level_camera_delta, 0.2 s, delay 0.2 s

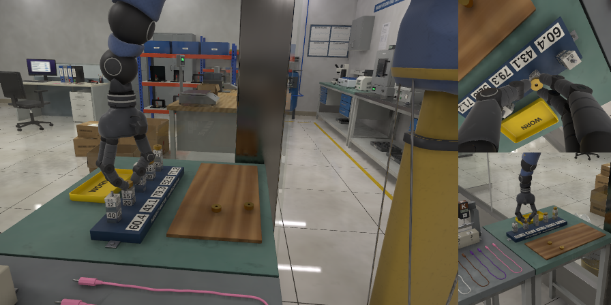R -239 280 639, -1 100 0, -71 -1 -70, 12, tips 0 -18 176, 15 17 177, -15 16 178. Base. Camera 373, 1 31 95, 100 -3 0

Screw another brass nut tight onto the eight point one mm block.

R500500501500519500488t500512496i500490496m500491497 B500500500
